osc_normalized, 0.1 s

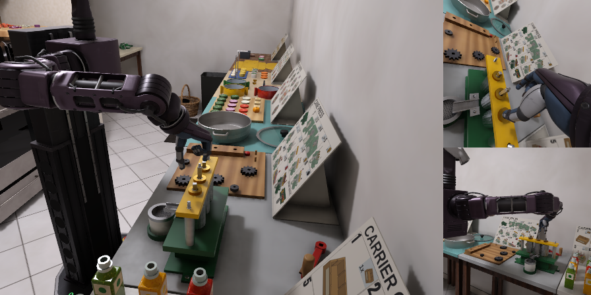R 559 -233 1066, 0 0 -100, 47 88 0, 33, tips 13 8 105, 13 71 105, 5 36 62, -8 34 55, -18 33 50. Base. Camera 863 -798 1408, -35 83 -43, 92 39 2

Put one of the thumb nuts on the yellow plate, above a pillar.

[-0.089, 0.141, 0.015, -0.002, -0.003, 0.032, 0.24, 0.000, 0.000, 0.000, 0.000, 0.000, 0.000, 0.000, 0.000, 0.000, 0.000, 0.000, 0.000, 0.000, 0.000, 0.000, 0.000, 0.000, 0.000]
